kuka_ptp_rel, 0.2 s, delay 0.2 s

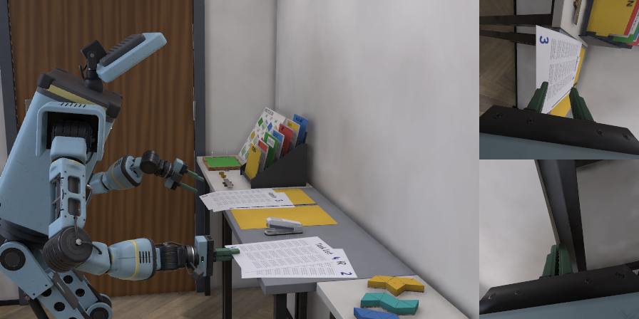R joints 19 46 -31 106 -78 -29 27, 519 -307 3, 99 12 -3, -3 1 -100, 3. L joints 12 25 -8 136 -5 -61 -65, 468 285 65, 88 5 -47, 48 -6 88, 42. Torso joints 422. Base. Camera 246 -1896 641, 17 96 -21, 98 -17 1

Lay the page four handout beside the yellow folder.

R: PTP_REL {A1 0.12, A2 0.42, A3 0.05, A4 0.67, A5 2.34, A6 0.13, A7 -1.90}
R: GRIP(0.2)
